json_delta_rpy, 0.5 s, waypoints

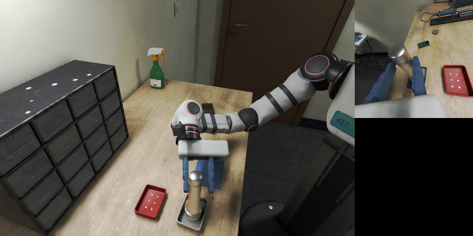R 577 -80 119, 42 82 -39, 89 -45 1, 48. Camera 721 165 534, -34 -73 -59, -90 43 0

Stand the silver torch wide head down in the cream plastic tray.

{"arm": {"position": {"x": -9.7, "y": -35.8, "z": 17.7}, "rotation": {"roll": -0.2, "pitch": 0.1, "yaw": 0.0}, "grip": 0.77}}
